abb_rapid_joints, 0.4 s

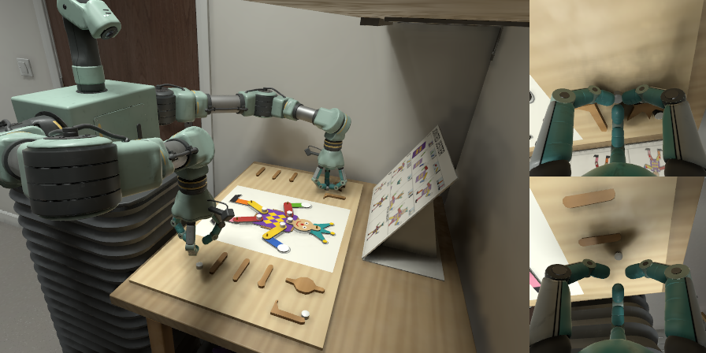R joints 105 26 -104 130 -111 90 23, 352 -80 70, 0 0 -100, -62 -78 0, 25, tips 0 -21 133, 18 10 132, -18 11 132. L joints 85 55 -88 73 121 -104 -23, 553 441 16, 1 -1 -100, -27 96 -1, 12, tips 0 15 131, 12 -7 130, -12 -7 130. Torso joints 319. Base. Camera 703 -594 547, -31 84 -44, 93 37 4
T_ROB_R: MoveAbsJ [104.9,26.4,-104.1,130.2,-111.5,90.4,23.3], vmax, fine, tool0;
T_ROB_R: g_MoveTo 25.0;
T_ROB_R: Set_thumb [0.0,-20.7,132.5];
T_ROB_R: Set_index [17.5,10.1,132.2];
T_ROB_R: Set_middle [-17.6,10.6,132.3];
T_ROB_L: MoveAbsJ [84.8,54.9,-88.2,72.9,120.7,-104.1,-23.5], vmax, fine, tool0;
T_ROB_L: g_MoveTo 12.3;
T_ROB_L: Set_thumb [0.0,15.3,130.5];
T_ROB_L: Set_index [11.6,-6.9,129.6];
T_ROB_L: Set_middle [-11.9,-6.6,129.6];
Set_torso [318.7];
Set_base [0.0,0.0,0.0];

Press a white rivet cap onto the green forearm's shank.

T_ROB_R: g_MoveTo 24.8;
T_ROB_R: Set_thumb [0.0,-20.2,131.8];
T_ROB_R: Set_index [17.8,10.2,132.4];
T_ROB_R: Set_middle [-17.4,10.8,132.2];
T_ROB_L: MoveAbsJ [84.4,55.0,-88.1,73.0,120.3,-103.6,-23.6], vmax, fine, tool0;
T_ROB_L: g_MoveTo 20.4;
T_ROB_L: Set_thumb [0.0,17.5,132.1];
T_ROB_L: Set_index [16.2,-9.5,132.8];
T_ROB_L: Set_middle [-15.9,-9.0,132.8];
Set_base [-0.1,-0.1,0.0];
